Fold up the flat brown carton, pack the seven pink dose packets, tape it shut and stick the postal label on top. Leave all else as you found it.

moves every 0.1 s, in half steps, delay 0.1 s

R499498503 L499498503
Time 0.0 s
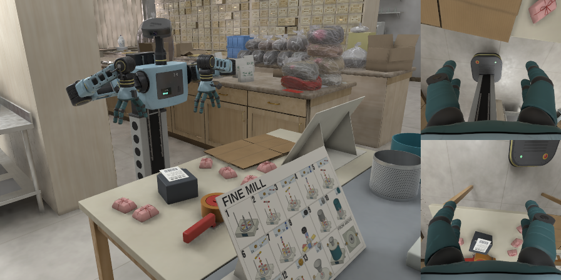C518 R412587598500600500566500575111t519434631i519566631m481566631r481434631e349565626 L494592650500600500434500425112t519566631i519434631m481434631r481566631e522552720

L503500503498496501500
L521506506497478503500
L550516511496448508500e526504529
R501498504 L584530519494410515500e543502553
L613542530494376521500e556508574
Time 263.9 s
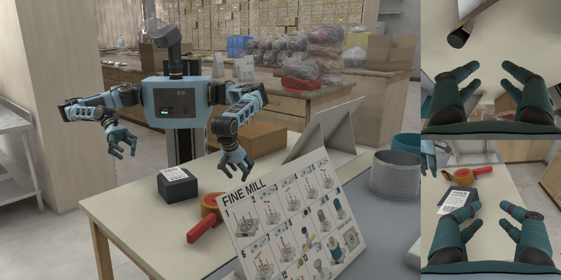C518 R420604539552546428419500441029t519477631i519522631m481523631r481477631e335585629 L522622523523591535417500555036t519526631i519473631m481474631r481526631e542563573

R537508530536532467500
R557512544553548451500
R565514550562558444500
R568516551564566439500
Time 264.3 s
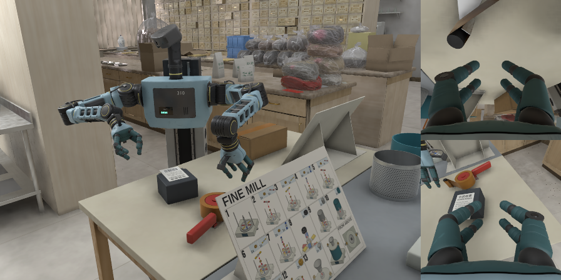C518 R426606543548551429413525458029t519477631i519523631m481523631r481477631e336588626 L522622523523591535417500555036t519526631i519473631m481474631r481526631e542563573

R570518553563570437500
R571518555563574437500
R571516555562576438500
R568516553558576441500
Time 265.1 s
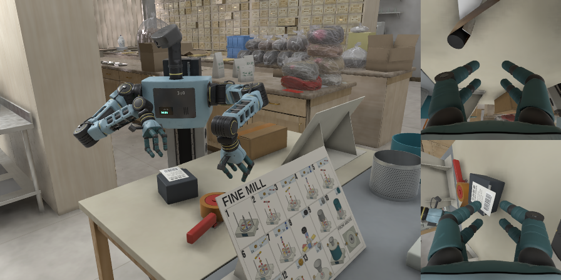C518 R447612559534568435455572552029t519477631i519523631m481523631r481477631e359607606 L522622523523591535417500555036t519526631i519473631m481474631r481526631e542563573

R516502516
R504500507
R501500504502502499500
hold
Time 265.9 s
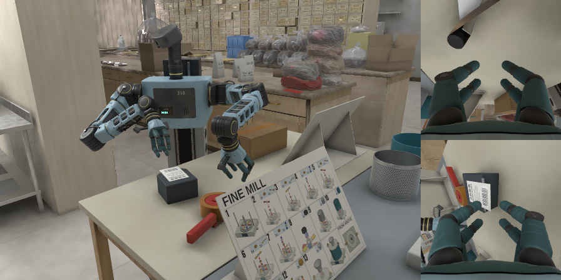C518 R450613561532571437468571563029t519477631i519523631m481523631r481477631e367611603 L522622523523591535417500555036t519526631i519473631m481474631r481526631e542563573

R514550466
R517556463
R518550460
R520540460
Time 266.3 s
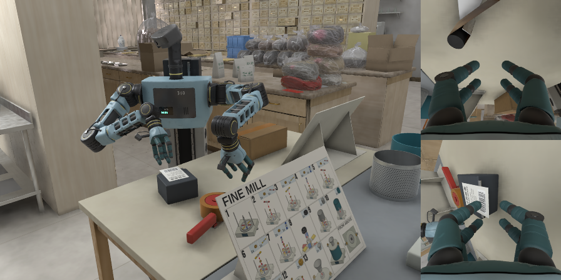C518 R452620556532571437468570564029t519477631i519523631m481523631r481477631e367613605 L522622523523591535417500555036t519526631i519473631m481474631r481526631e542563573

R521526461
R520516464
R515506470
R513502475
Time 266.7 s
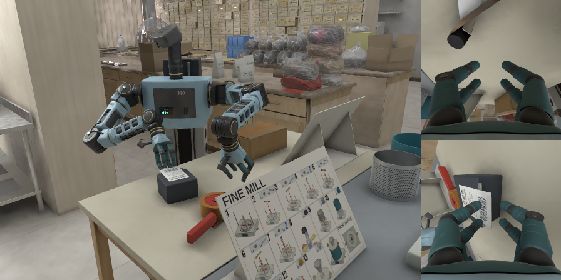C518 R456625549532571437468570564029t519477631i519523631m481523631r481477631e370614604 L522622523523591535417500555036t519526631i519473631m481474631r481526631e542563573

R508500485
hold
hold
hold
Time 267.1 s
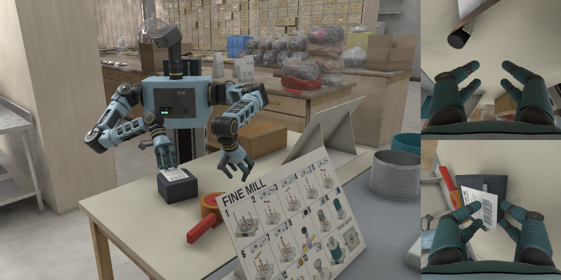C518 R457625546532571437468571563029t519477631i519523631m481523631r481477631e372614602 L522622523523591535417500555036t519526631i519473631m481474631r481526631e542563573

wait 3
R498498501
hold
hold
Rt500505500i500495500m500494500r500505500
hold
Rt500505500i500495500m500494500r500505500
Rt500505500i500495500m500494500r500505500
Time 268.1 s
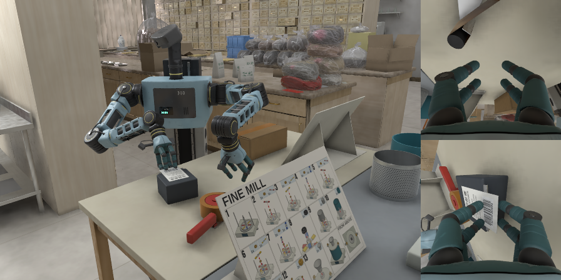C518 R457625546532571437468571563021t519481631i519519631m481519631r481481631e372614602 L522622523523591535417500555036t519526631i519473631m481474631r481526631e542563573

Rt500505500i500495500m500494500r500505500
Rt500505500i500495500m500494500r500505500
Rt500505500i500495500m500494500r500505500
Rt500505500i500495500m500494500r500505500
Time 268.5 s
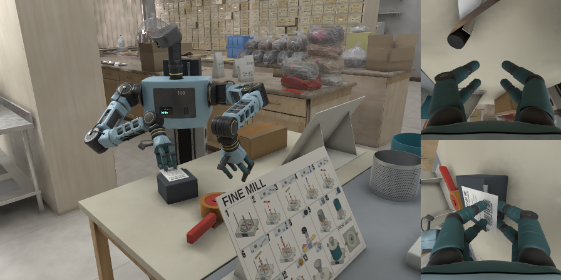C518 R457625546532571437468571563010t519487631i519514631m481513631r481486631e372614602 L522622523523591535417500555036t519526631i519473631m481474631r481526631e542563573

Rt500505500i500495500m500494500r500505500
Rt500503500i500495500m500494500r500505500
Rt500499500i500495500m500499499r500500499
Rt500506497i500492496m500490495r500509496
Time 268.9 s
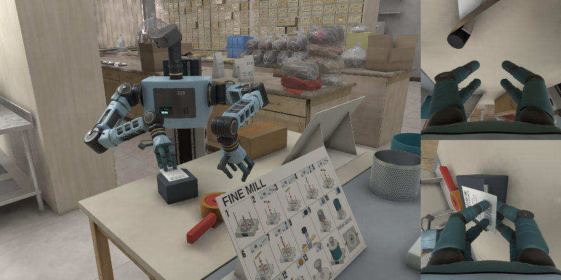C518 R457625546532571437468571563003t519490632i519509631m481508632r481489632e372614602 L522622523523591535417500555036t519526631i519473631m481474631r481526631e542563573

Rt500518491i500477487m500475485r500525486
Rt500527483i500466474m500464473r500538473
R499496503t500529481i500466472m500463470r500540469 L499486503
R497488505i500467473m500465471 L499464503
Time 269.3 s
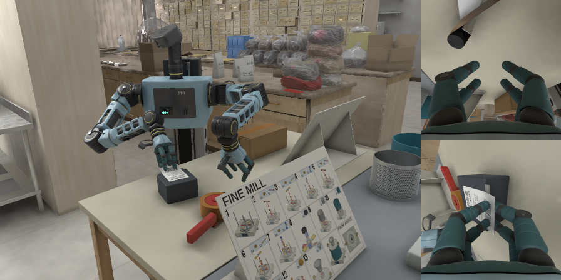C518 R457624546532570436468571563000t519492630i519504629m481504630r481492630e372613602 L522622523523591535417500555036t519526631i519473631m481474631r481526631e542563573

R497474505t500527483r500538470 L499446503
R497458505i500468474m500466472 L499442504
R496438508 L498450507e492476501
R496420506 L497468505
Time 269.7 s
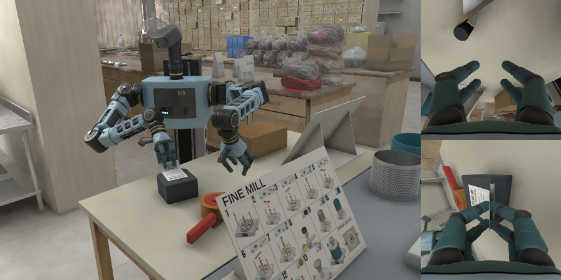C518 R457620546532571437468571563000t519493629i519503628m481502629r481492630e372612601 L522615523523591535417500555036t519526631i519473631m481474631r481526631e542560573

R490414501i500469476m500468474
R477412499
R448424496
R413442493
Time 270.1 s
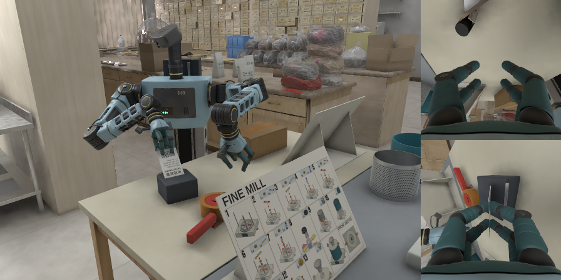C518 R455607546532571437468571563000t519493629i519503628m481502629r481492630e374607597 L522612523523591535417500555036t519526631i519473631m481474631r481526631e541558574

R381464491
R359482488
R357494488
R372500490
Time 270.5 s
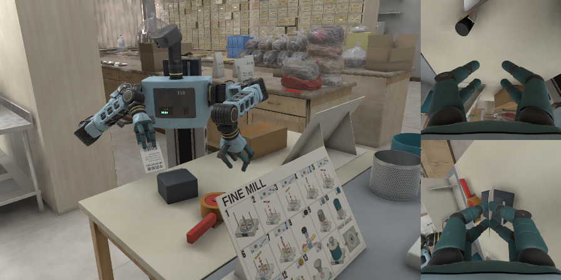C518 R436601544532571437468571563000t519493629i519503628m481502629r481492630e362604602 L522612523523591535417500555036t519526631i519473631m481474631r481526631e542558574

R405500493
R444500497
R475500500i500470477m500468475r500538469
hold
